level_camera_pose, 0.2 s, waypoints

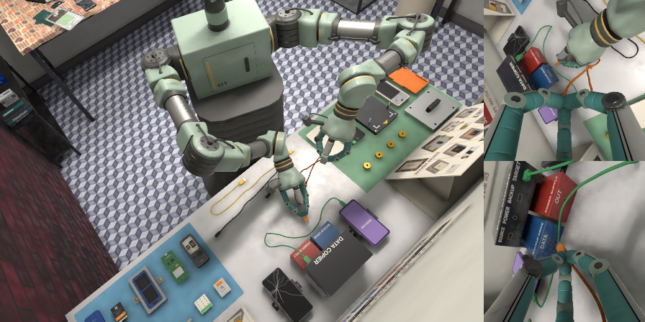R 71 1029 365, 32 55 -77, -20 84 51, 0, tips 0 -3 148, 6 6 149, -6 5 149. L 135 851 453, -29 86 -41, -52 22 82, 0, tips 0 7 133, 7 -4 133, -7 -4 134. Base. Camera 1873, -11 87 48, 99 12 0
R518757341532555423480584551000t500500500i500500500m500500500 L534713363471586459448522582000t500500500i500500500m500500500 B500500500

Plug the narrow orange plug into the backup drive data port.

R519759339529554421462582542029t500521487i474483479m528482477 L534713363471586459448522582002t500488490i484510486m516509486
